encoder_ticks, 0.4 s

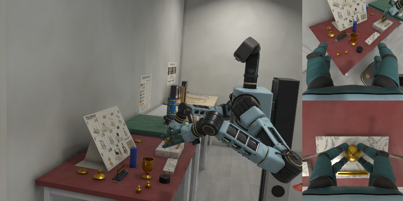R joints 16 61 -26 119 46 -78 128, 482 -309 80, 42 -2 -91, 0 -100 2, 19, tips 20 -17 129, 19 18 130, -19 18 130, -19 -18 130. L joints -45 34 65 139 -69 75 -130, 335 324 259, 62 -62 -49, -68 -73 6, 112, tips 19 66 131, 19 -66 131, -19 -66 131, -19 66 131. Torso joints 642. Base. Camera 167 1550 587, 23 -96 -14, -97 -24 6
2226,2746,1754,3402,2573,1165,3509,19,20,-17,129,19,18,130,-19,18,130,-19,-18,130,1540,2432,2785,3626,1257,2904,564,112,19,66,131,19,-66,131,-19,-66,131,-19,66,131,642,0,0,2048

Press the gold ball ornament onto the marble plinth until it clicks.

2226,2748,1757,3404,2576,1164,3510,34,19,-30,131,19,31,131,-19,31,131,-19,-30,131,1540,2432,2783,3625,1256,2903,563,112,19,66,131,19,-66,131,-19,-66,131,-19,66,131,643,0,0,2048
